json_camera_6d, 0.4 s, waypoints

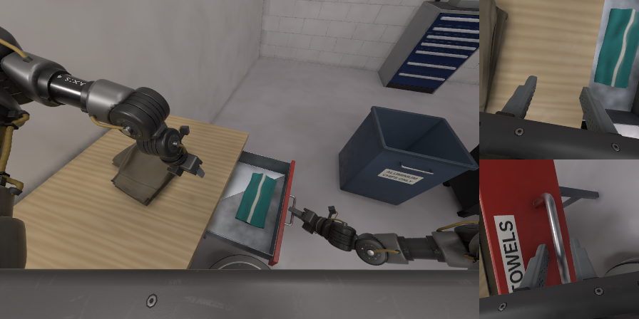R 246 238 726, -50 -12 86, 63 63 46, 31. L -165 40 568, 11 40 91, 91 32 -25, 60. Base. Head 0 52. Camera 1416, 0 -62 -79
{"right": {"position": [0.246, 0.238, 0.726], "rotation": [0.593, -0.768, 0.241, 0.629, 0.629, 0.456], "gripper": 0.031}, "left": {"position": [-0.165, 0.040, 0.568], "rotation": [0.391, -0.860, 0.327, 0.914, 0.321, -0.247], "gripper": 0.060}, "base": [0.000, 0.000, 0.000], "head": [0.002, 0.907]}

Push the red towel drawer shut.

{"right": {"position": [0.241, 0.237, 0.734], "rotation": [0.594, -0.768, 0.241, 0.629, 0.630, 0.456], "gripper": 0.028}, "left": {"position": [-0.165, 0.040, 0.568], "rotation": [0.391, -0.860, 0.327, 0.914, 0.321, -0.247], "gripper": 0.060}, "base": [0.000, 0.000, 0.000], "head": [0.001, 0.907]}
